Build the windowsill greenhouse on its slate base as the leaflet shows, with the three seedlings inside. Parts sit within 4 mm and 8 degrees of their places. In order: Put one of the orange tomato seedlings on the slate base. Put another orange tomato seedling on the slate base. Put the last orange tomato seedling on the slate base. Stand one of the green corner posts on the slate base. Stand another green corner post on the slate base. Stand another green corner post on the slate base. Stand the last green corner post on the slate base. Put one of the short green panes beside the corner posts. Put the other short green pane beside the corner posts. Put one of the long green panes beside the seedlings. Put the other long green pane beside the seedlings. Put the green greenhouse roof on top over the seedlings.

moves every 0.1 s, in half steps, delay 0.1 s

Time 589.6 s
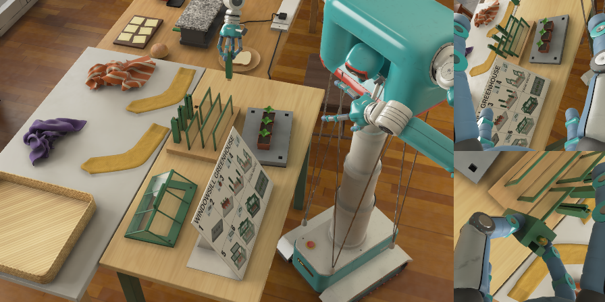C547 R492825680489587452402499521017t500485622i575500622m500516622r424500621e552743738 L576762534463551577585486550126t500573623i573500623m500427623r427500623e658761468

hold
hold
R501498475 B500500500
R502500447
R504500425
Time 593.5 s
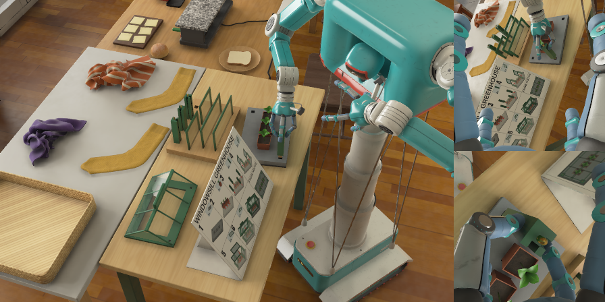C547 R539853598491587451401499517017t500485622i575500622m500516622r424500621e541805697 L576762534463551577585486550126t500573623i573500623m500427623r427500623e658761468

R502514501
R502522501
R502522501
R500518500
hold
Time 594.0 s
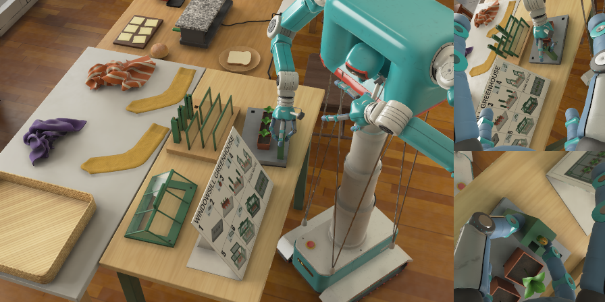C547 R539859598491587451401499517017t500485622i575500622m500516622r424500621e543807697 L576762534463551577585486550126t500573623i573500623m500427623r427500623e658761468

hold
R501502503
hold
Rt500516490m500477486
R500500500t500506497m500491496
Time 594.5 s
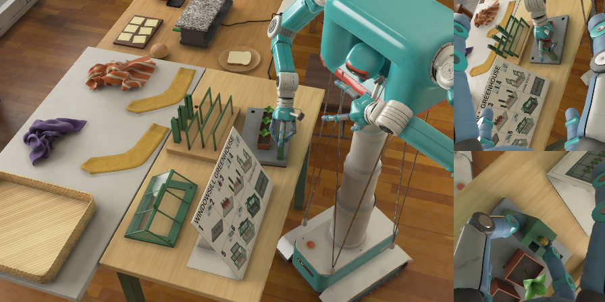C547 R539859598491587451401499517017t500485622i575500622m500516622r424500621e544807697 L576762534463551577585486550126t500573623i573500623m500427623r427500623e658761468

R500498500t500499500m500501500
Rt500498500m500502500
R501494503t500497500m500503500
R501474503t500496500m500503500
R499448502t500488500i510500494m500512500r491500495e481486505
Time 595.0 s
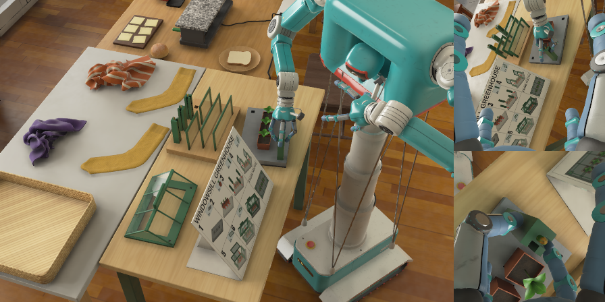C547 R539858599491587451401499517024t500482622i575500622m500519623r424500621e544807697 L576762534463551577585486550126t500573623i573500623m500427623r427500623e658761468

R489424510497500501500t500489501i515500491m500511501r486500492e469476512
R473412521496502502500i516500490e466464526
R450432540495502501500i513500491m500504500r487500492
R428462557495502501500t500498500r491500494
R416482566493504500500t500499500i505500496r494500495
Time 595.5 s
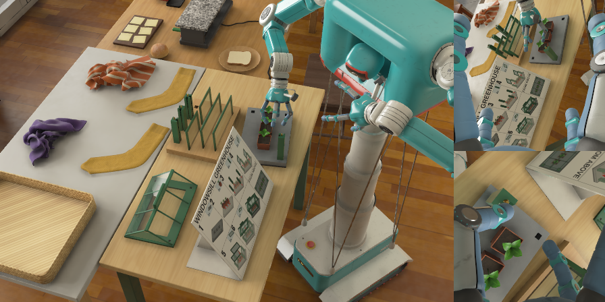C547 R531840605490585449402499518046t500471623i592500612m500530623r408500612e536798703 L576762534463551577585486550126t500573623i573500623m500427623r427500623e658761468

R413488566493504500500
R416488566493504503500i502500498r499500499
R414488565493504503500e488416547
R414490565493504500500r498500498
R413488566492504502500r497500497
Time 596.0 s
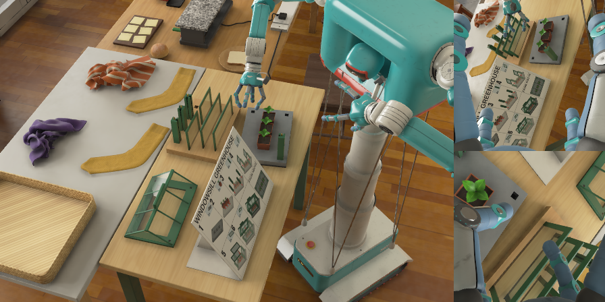C547 R507838623487582444402499522047t500470623i596500609m500530623r406500611e533776719 L576762534463551577585486550126t500573623i573500623m500427623r427500623e658761468

R414488567492504502500r497500497
R414490567492504502500
R413488566492504502500
R413488566493504503500
R414488567493504503500
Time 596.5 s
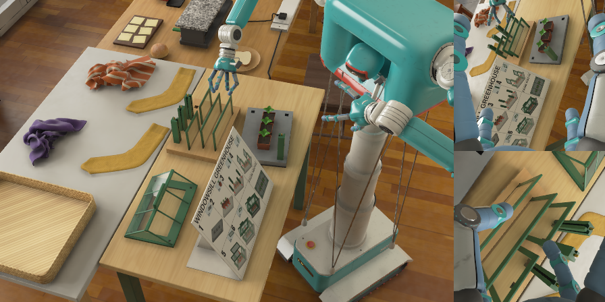C547 R482835642483577439403499525047t500470623i596500608m500530623r407500611e530759724 L576762534463551577585486550126t500573623i573500623m500427623r427500623e658761468

R418492565493504500500
R416496566493504500500
R418508562493504503500
R430538553493504503500
R445564544495502501500
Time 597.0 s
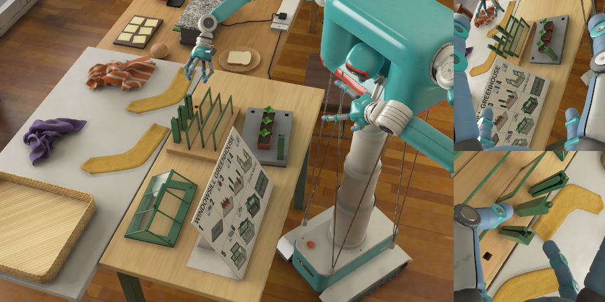C547 R459836659480573434404500529047t500470623i596500608m500530623r407500611e531768722 L576762534463551577585486550126t500573623i573500623m500427623r427500623e658761468

R468568525497502501500
R488554509
R498530503
hold
hold
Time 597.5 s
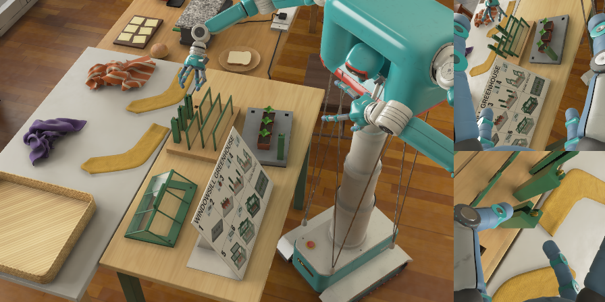C547 R453850663479571433405500530047t500470623i596500608m500530623r407500611e529781712 L576762534463551577585486550126t500573623i573500623m500427623r427500623e658761468

hold
R499510495499502502500t500504500m500496500r497500497
R496524488t500505500
R493532481t500505500m500496500
R491536476t500505500m500496500
